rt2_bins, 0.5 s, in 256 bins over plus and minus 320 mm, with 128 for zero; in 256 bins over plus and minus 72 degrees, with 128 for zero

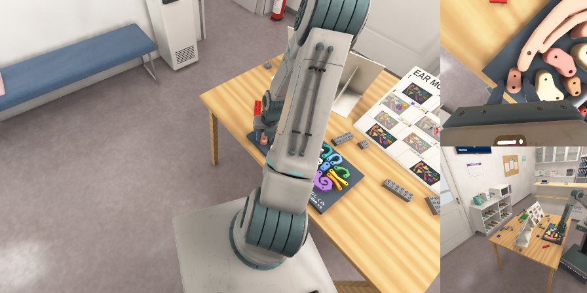R 426 -185 42, 0 0 -100, -31 -95 0, 40. Base. Head -16 58. Camera -10 131 788, 51 -15 -85, -28 -96 0

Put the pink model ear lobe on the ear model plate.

0 117 124 154 128 128 121 69 128 128 128 128 128
